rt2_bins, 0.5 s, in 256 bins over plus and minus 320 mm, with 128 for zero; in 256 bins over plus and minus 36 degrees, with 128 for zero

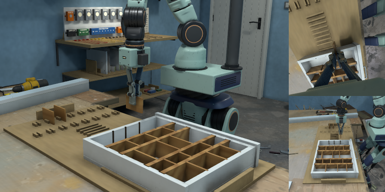R 388 31 938, 0 -1 -100, -100 2 0, 5. Base. Camera 1201 867 1268, -69 -67 -26, -70 72 1

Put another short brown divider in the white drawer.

0 130 152 125 128 128 128 255 128 128 128
